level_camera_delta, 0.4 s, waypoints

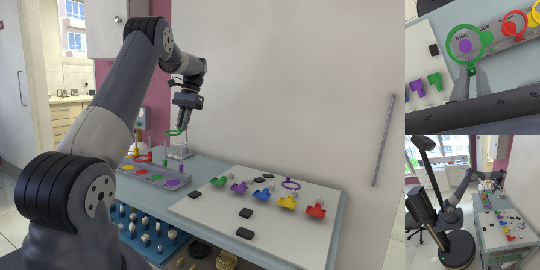R -68 183 859, -19 95 -25, -79 0 61, 13. Base. Camera 383, 1 24 97, 100 -4 0

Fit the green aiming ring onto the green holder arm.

R464518509500491501487 B500500500
